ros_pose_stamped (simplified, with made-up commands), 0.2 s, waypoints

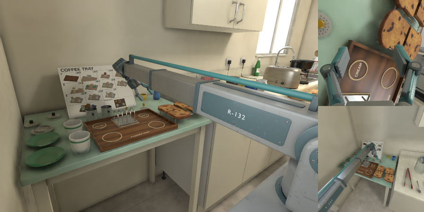R 899 -109 107, -33 -55 -77, -72 -37 58, 73. Base. Camera 20 427 398, 77 -55 -33, -58 -82 1
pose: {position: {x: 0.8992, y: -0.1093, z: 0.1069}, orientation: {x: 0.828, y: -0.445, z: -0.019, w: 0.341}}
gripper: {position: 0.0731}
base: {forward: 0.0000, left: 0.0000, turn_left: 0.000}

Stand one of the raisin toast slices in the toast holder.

pose: {position: {x: 0.8966, y: -0.1780, z: 0.0931}, orientation: {x: 0.821, y: -0.326, z: -0.077, w: 0.463}}
gripper: {position: 0.0380}
base: {forward: 0.0000, left: -0.0001, turn_left: 0.000}
